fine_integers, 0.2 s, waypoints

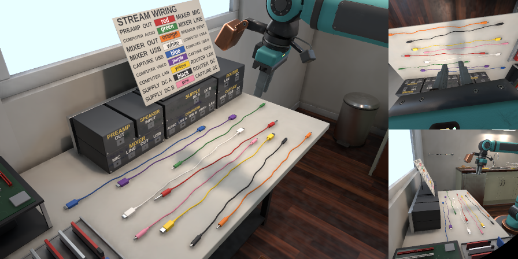R 557 5 323, 17 3 -98, -14 99 0, 26. Camera 201 656 677, 56 -62 -56, -74 -67 0
55654,518,32263,-2131,29608,204,2557

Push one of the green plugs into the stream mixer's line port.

61540,1669,29698,-3741,27939,623,2557
